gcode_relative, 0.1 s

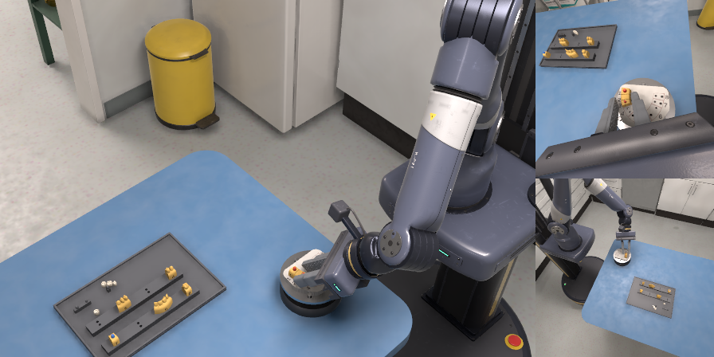R 464 16 79, 28 -64 -71, -92 -40 0, 24. Base. Camera 985 540 1061, -45 -54 -72, -77 64 0

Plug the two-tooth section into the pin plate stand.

G91 G1 X-0.2 Y-0.3 Z7.7
